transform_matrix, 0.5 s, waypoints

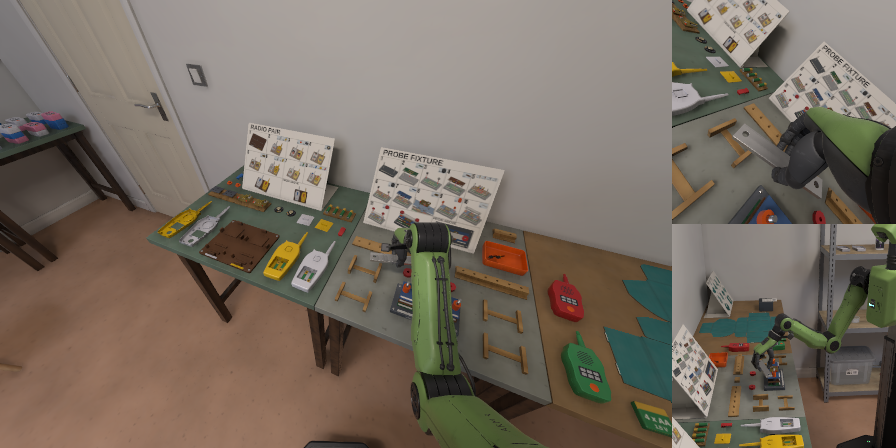R 591 -166 136, 1 0 -100, 100 -4 1, 24, tips 15 27 124, 23 66 125, 6 66 125, -10 43 56. Base. Camera 133 2 699, 73 2 -69, 2 -100 0
matrix: 0.043 0.999 0.009 0.591 0.999 -0.043 0.002 -0.166 0.003 0.009 -1.000 0.136; gripper: 0.024; thumb: 0.015 0.027 0.124; index: 0.023 0.066 0.125; middle: 0.006 0.066 0.125; ring: -0.010 0.043 0.056
base: 0.000 0.000 0.000

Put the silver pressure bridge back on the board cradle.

matrix: 0.294 0.956 -0.005 0.533 0.956 -0.294 -0.019 -0.239 -0.019 0.001 -1.000 0.138; gripper: 0.009; thumb: 0.016 0.035 0.122; index: 0.023 0.062 0.124; middle: 0.006 0.064 0.124; ring: -0.010 0.042 0.056
